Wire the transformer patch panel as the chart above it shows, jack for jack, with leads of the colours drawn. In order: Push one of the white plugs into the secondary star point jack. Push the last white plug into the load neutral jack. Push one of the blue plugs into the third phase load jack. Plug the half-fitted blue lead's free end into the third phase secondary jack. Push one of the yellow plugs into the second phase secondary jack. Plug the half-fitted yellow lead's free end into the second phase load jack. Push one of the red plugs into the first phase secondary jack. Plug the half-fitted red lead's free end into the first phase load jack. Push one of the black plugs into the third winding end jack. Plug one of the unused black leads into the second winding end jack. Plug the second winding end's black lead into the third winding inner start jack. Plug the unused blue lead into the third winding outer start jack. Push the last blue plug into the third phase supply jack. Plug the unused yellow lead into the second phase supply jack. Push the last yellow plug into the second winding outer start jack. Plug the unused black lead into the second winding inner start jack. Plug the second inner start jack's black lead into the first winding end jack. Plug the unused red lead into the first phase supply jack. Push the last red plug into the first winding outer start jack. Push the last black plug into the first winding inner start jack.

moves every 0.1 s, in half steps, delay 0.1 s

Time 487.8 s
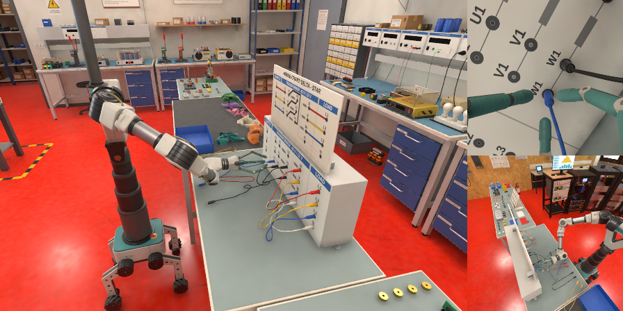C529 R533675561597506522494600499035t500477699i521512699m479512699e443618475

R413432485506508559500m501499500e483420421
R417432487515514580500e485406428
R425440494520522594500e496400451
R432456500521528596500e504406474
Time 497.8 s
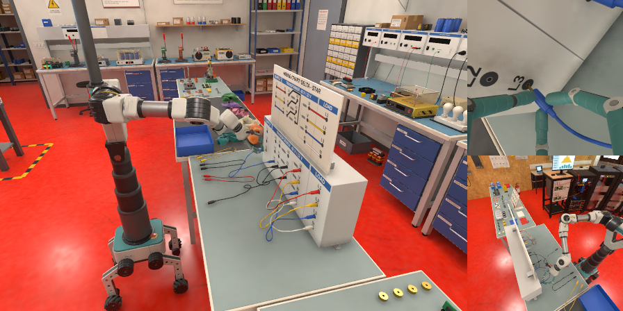C529 R531677595560577520427564475015t500480700i510501697m490501696e457583503

R515494506
R517494506
Rm520496492
Ri480493492
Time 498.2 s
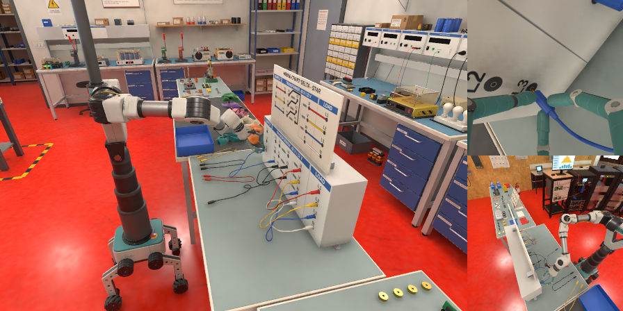C529 R533677596560577520427563475015t500481700i509505697m489504697e458583504

hold
Ri480492492
hold
hold
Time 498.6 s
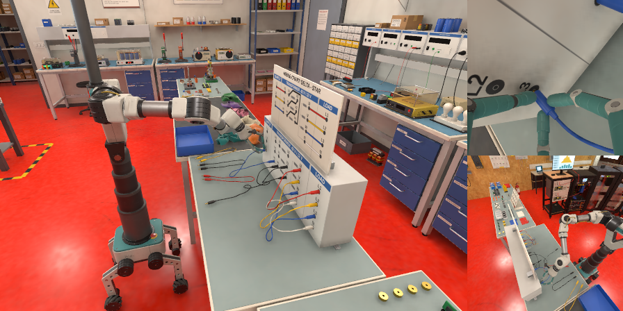C529 R534677596560577520427563475015t500481700i510504697m489504697e458583504

R500498500504502483500t500503499i502503502m499503502
R498502500509504465500t500509497i495499499m506499499
R494506500515506450500t500514495i487493495m514494495
R490508500517508440500t500498501i503502501m498502501
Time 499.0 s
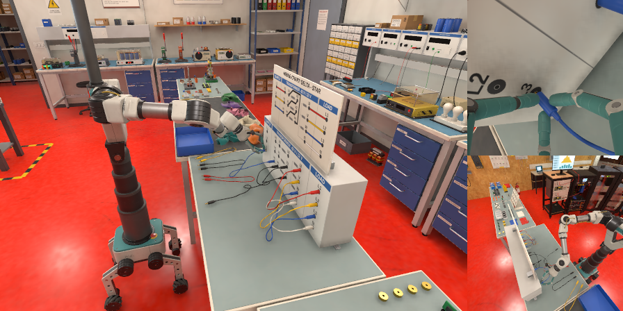C529 R534677596568570521433571478012t500488697i511506698m488506698e457586503

R485508500520508435500t500493503i505503502m497504502
R479512501521508431500t500492503i505504502m497504502
R469518499521506433500t500498501i502502501
R459518498518506435500m500500501
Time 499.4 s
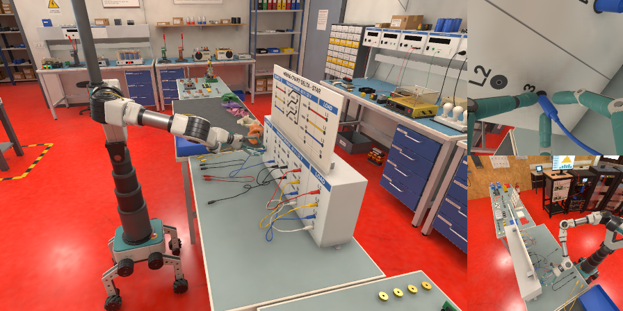C529 R534677595589540523461591488022t500483700i515509699m485509700e455603500

R459518500517504440500t500501500i499499500m500499500
R465514501515504450500
R475508500511502466500
hold
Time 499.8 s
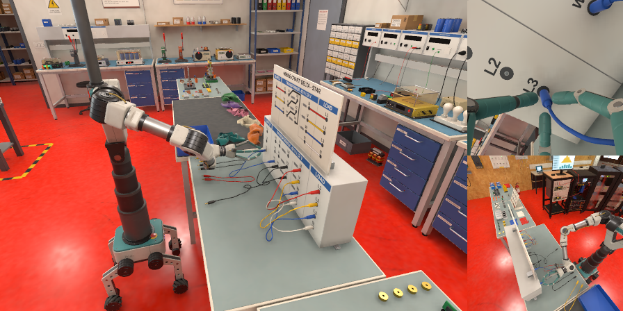C529 R529678595597509522492600498020t500484700i514508699m485508700e451619505

hold
hold
hold
hold
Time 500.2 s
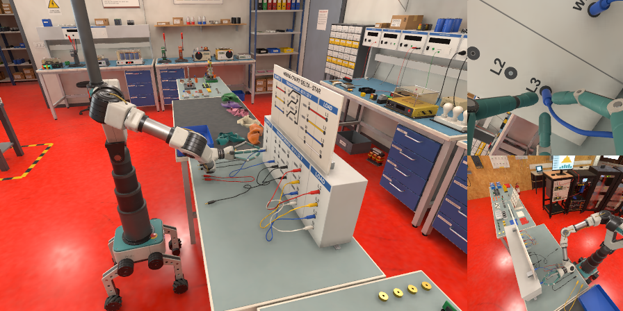C529 R528678595597503522497600499020t500484700i514508699m485508700e449623506

R498498501
Rt500505500i496498500m505498500
R498500501
R498500500t500505500i496498500m505497500
R498502500t500505500i496497500m505497500
R500498500t500505500i496497500m505497500
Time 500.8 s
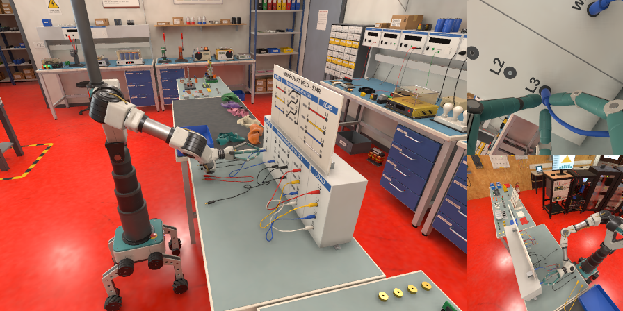C529 R528678595597503522497600499010t500489700i510506700m490506700e449623507

R504494501t500505500i495497500m505497500
R507490504t500502499i497499499m503499499
R516490504t500507497i491496496m509495496
R521492505t500511496i486492494m514492494
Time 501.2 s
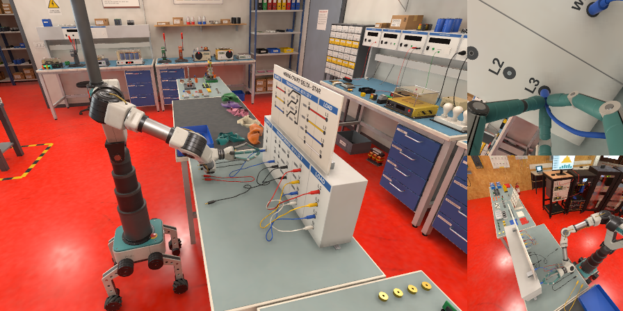C529 R529678595597503522497600499003t500494700i508504700m493504700e449623506

R526494504t500512496i484491493m516491493
R528492503i484491494
R534492502
R534490502
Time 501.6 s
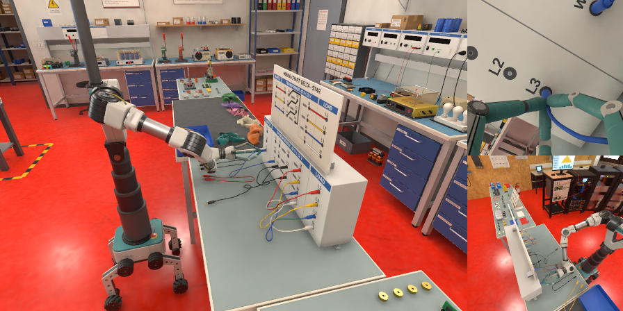C529 R530678595597504523496600499001t500496699i508504699m494504699e449623507

R529492501t500509497i485492495m514492495
hold
Rt500506498i489494497m511494497
hold
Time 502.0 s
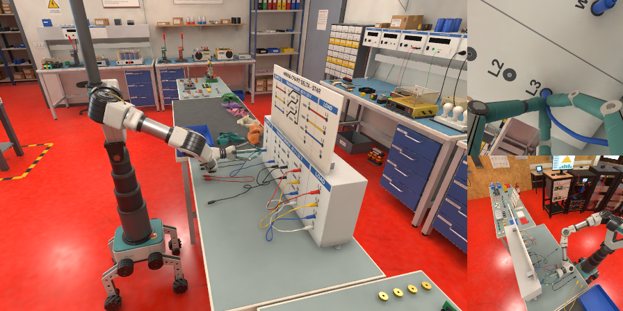C529 R531677595597504523496600499001t500495699i508504699m494503699e450622507

hold
R515492500t500505498i491496497m509496496
R505492497t500495500i499501499m500501499
R491490494500502500500t500485501i509506500m490506500
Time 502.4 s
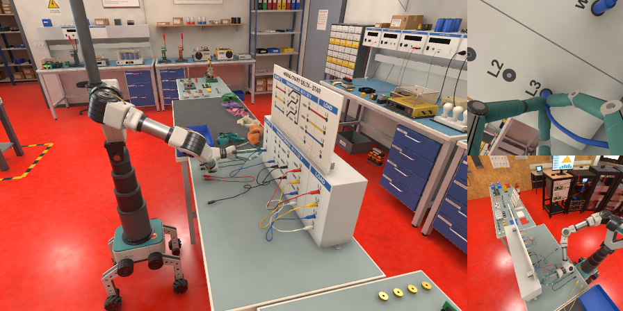C529 R531677595597504523496600499002t500495699i508504699m493503699e450622507

R475488492t500483501i512507501m488508501
R453482488499500504500i511506501m488508501
R435474488498500510500t500496500m495504500
R423458485495500519500i501501500m499501500
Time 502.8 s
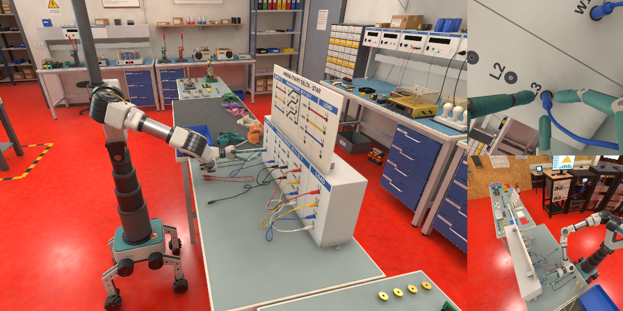C529 R529676594597505522495600499032t500478699i519511699m481511700e450622504

R417440487494502532500e510450443
R415424493493506554500e517426449
R417416504491510576500e519418457
R422418516490514590500e521414483
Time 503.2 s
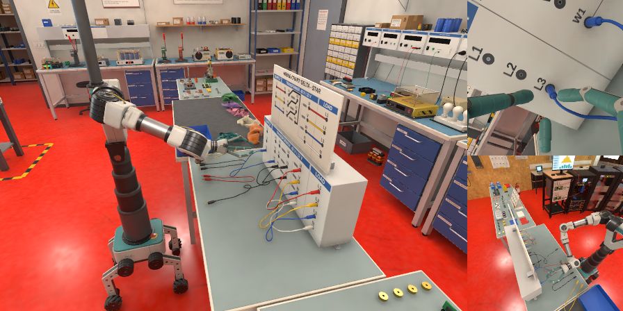C529 R517670591596521521479598497034t500477699i520512699m479512700e451615496

R426428523488516596500
R434436527488520598500
R436448532491532601500
R436456533498546600500
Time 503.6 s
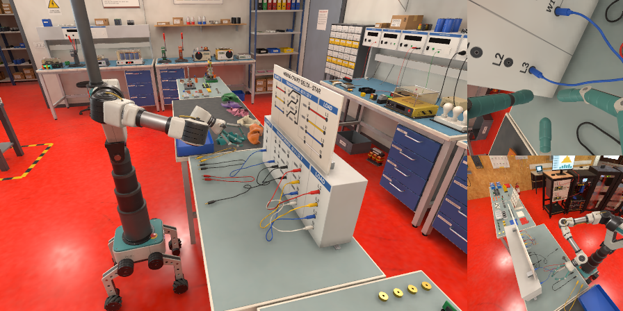C529 R504660593574566510434575496034t500477699i520512699m479512700e455601496

R434470535503568594500
R434486535506588582500
R436500533504606567500e502488599
R441512531500616551500e500472591
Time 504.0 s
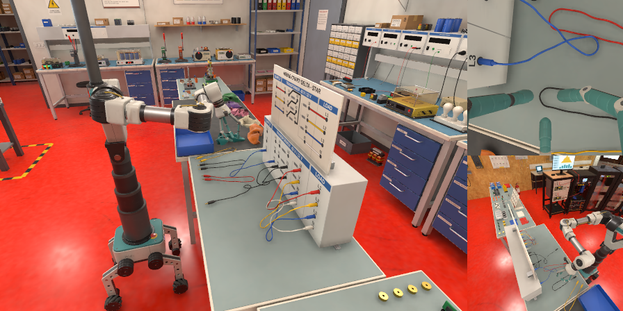C529 R492657597531595494408532525034t500477699i520512699m479512700e457594511

R446518528493622537500e497462578
R449522524487624528500e495462571
R451526523481624520500e492480572
R453530521474624512500e489498567
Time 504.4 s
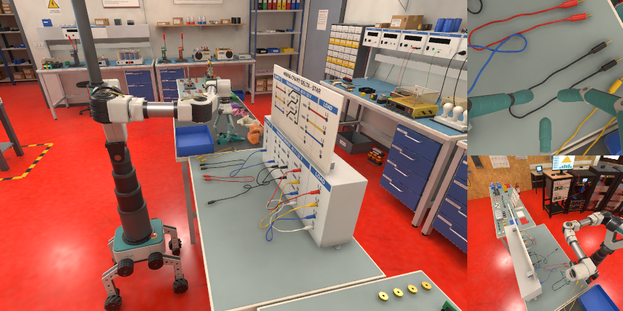C529 R481660601497598483439512578034t500477699i520512699m479512700e457589525

R455534522468624506500e486500571
R455536522463624501500e485496568
R456534520459620498500e484500564
R458534518456616493500e483510560
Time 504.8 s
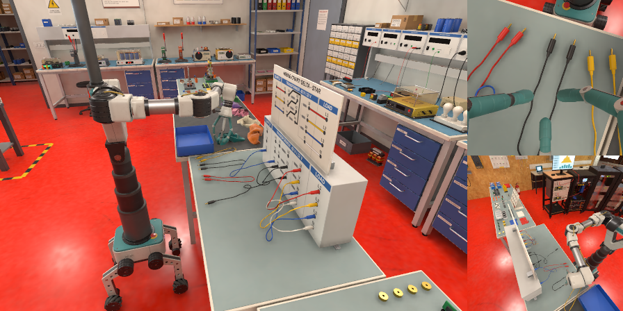C529 R473665604477594476502525597034t500477699i520512699m479512700e455588536

R463532516457604491500e483518551
R468530515461588492500e483520543
R474524512469568492500e487516536
R479516509477550494500
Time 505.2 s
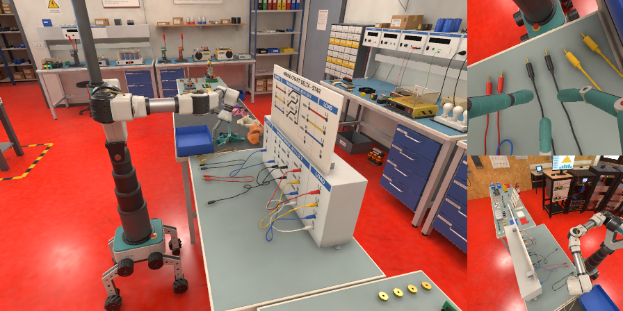C529 R466671606464589472555545570034t500477699i520512699m479512700e453589545

R488508505484530496500
hold
hold
hold
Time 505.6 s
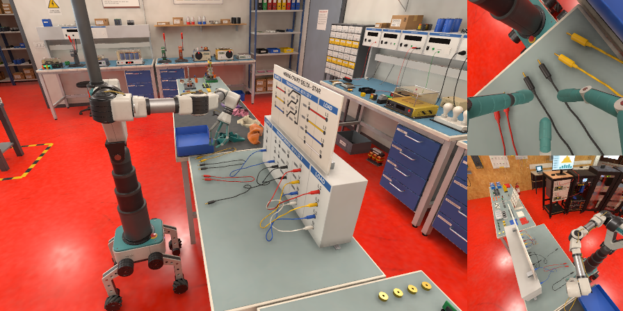C529 R463673608459587471570550551034t500477699i520512699m479512700e451591548

hold
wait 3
R496498499
hold
hold
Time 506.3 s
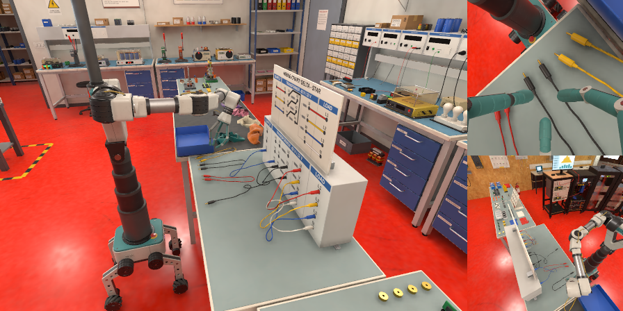C529 R463673607459586471570550550034t500477699i520512699m479512700e451591548

hold
R498498501 B500502500
B500510500
B500524500
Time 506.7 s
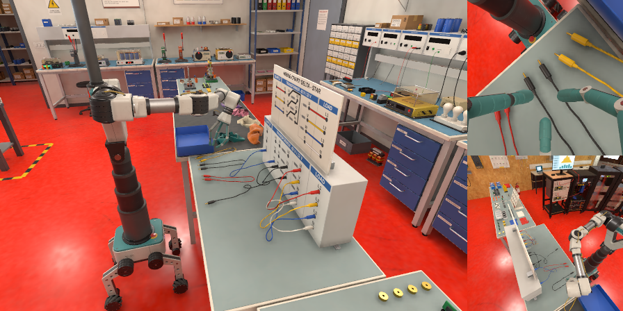C529 R463673607459586471570550550034t500477699i520512699m479512700e451591548

B501536500
B501538501
B501528501
hold
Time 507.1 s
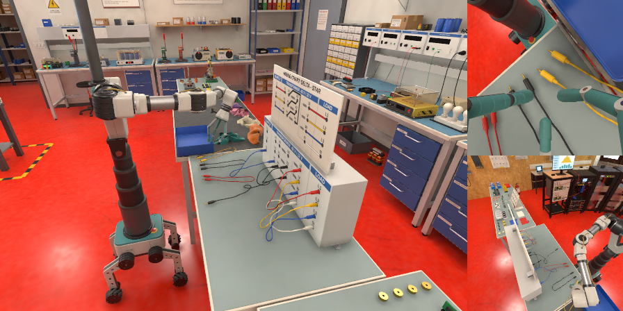C529 R459673623459586470570550550034t500477699i520512699m479512700e447591563

hold
hold
hold
hold
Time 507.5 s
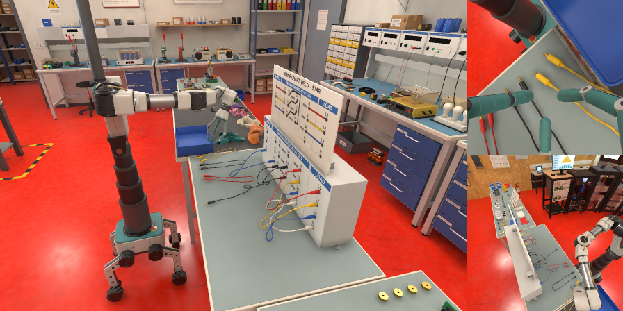C529 R460673622459586471570550550034t500477699i520512699m479512700e448591562

hold
hold
hold
hold
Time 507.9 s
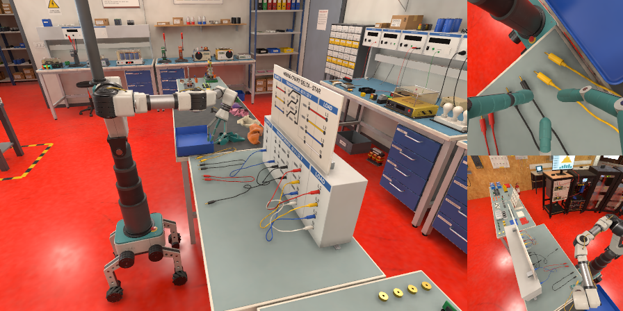C529 R459673622459586471570550551034t500477699i520512699m479512700e447591563

hold
hold
R484518490497500503500m501499500 B500500500
R470540480494500509500t500510497i488493496m513492496
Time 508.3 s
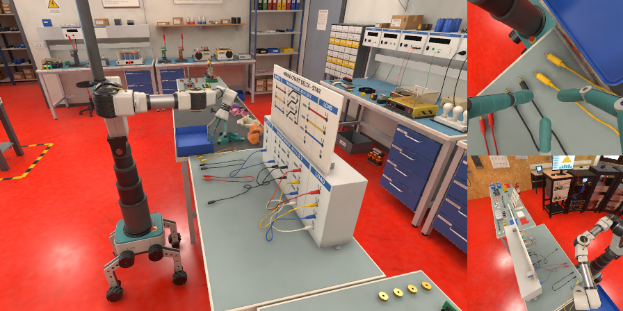C529 R459673623459586471570550550034t500477699i520512699m479512700e447591563

R458564469491500512500t500502500i498499500m502499500
R453574464490500514500t500508498i490494497m510494497
R453578464490500514500t500497502i504502502m495503502
R457576467491500512500
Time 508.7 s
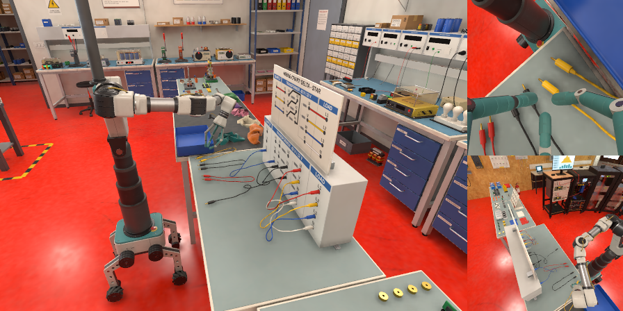C529 R453683617454582467567557548015t500485698i512507697m489507697e447597562

R465570475e492542500
R473562483
R482550489
R487544495
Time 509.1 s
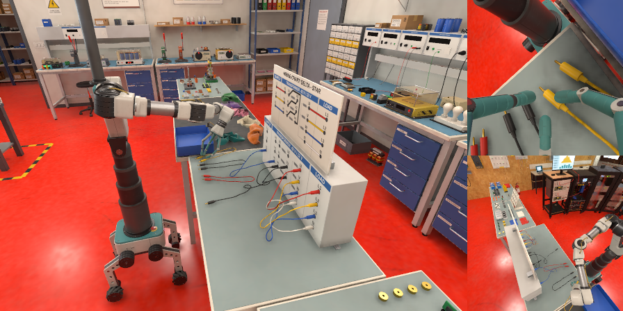C529 R447694613450579464564562546028t500480700i517510699m482510700e446604561

R493534496
R494528499
hold
R498508501
